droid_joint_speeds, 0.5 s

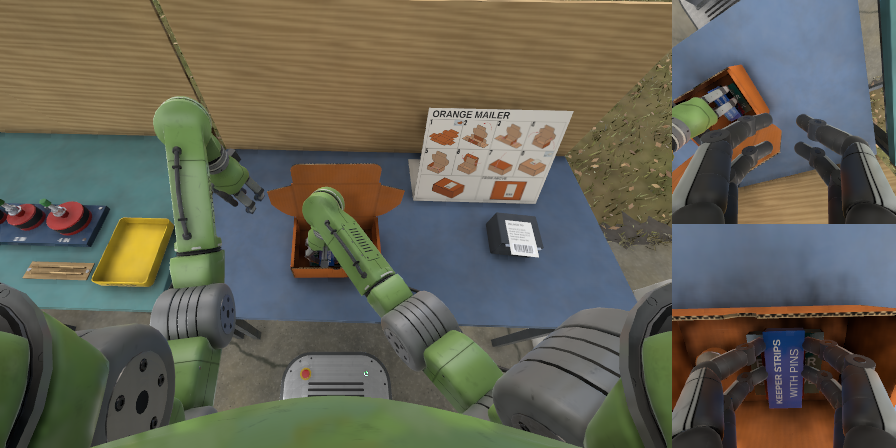R joints -32 -13 64 40 36 -110 -23, 438 27 825, 0 0 -100, -1 100 0, 38, tips 19 -26 146, 18 27 146, -18 27 146, -18 -27 146. L joints 7 -20 84 57 74 -156 -54, 493 221 1030, 10 -10 -99, 46 89 -4, 26, tips 18 21 146, 18 -21 147, -18 -21 147, -18 21 147. Torso joints 767. Base. Head 0 60. Camera 100 1 1597, 50 0 -87, 0 -100 0

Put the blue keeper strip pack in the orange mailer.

[0.01, 0.00, 0.00, 0.00, 0.00, 0.00, -0.01, 0.81, 0.000, -0.039, 0.017, 0.002, 0.055, 0.026, 0.002, 0.055, 0.026, 0.002, -0.055, 0.026, -0.01, 0.00, 0.00, 0.00, 0.00, 0.00, 0.01, 0.80, 0.000, 0.000, 0.000, 0.000, 0.000, 0.000, 0.000, 0.000, 0.000, 0.000, 0.000, 0.000, 0.000, 0.000, 0.000, 0.000, 0.00, 0.00]
